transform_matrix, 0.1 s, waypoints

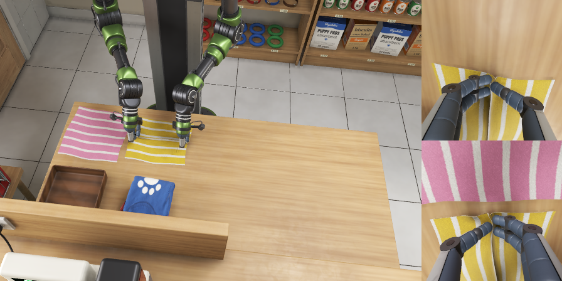R 391 -101 14, -3 0 -100, -100 1 3, 0, tips 0 -8 141, 12 10 144, -12 9 144. L 392 108 13, -3 0 -100, 100 -1 -3, 0, tips 0 6 140, 12 -9 143, -12 -9 143. Base. Camera 1273 261 1356, -56 -3 -83, -10 99 4
right matrix: -0.012 -0.999 -0.031 0.391 -1.000 0.012 0.002 -0.101 -0.002 0.031 -1.000 0.014; gripper: 0.000; thumb: 0.000 -0.008 0.141; index: 0.012 0.010 0.144; middle: -0.012 0.009 0.144
left matrix: 0.008 0.999 -0.033 0.392 1.000 -0.008 0.002 0.108 0.001 -0.033 -0.999 0.013; gripper: 0.000; thumb: 0.000 0.006 0.140; index: 0.012 -0.009 0.143; middle: -0.012 -0.009 0.143
base: 0.000 0.000 0.000

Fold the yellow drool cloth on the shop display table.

right matrix: -0.012 -0.999 -0.032 0.391 -1.000 0.012 0.002 -0.101 -0.002 0.032 -0.999 0.014; thumb: 0.000 -0.008 0.143; index: 0.012 0.011 0.144; middle: -0.012 0.010 0.144
left matrix: 0.008 0.999 -0.032 0.392 1.000 -0.008 -0.003 0.108 -0.003 -0.032 -0.999 0.013; thumb: 0.000 0.006 0.142; index: 0.012 -0.007 0.144; middle: -0.012 -0.008 0.143
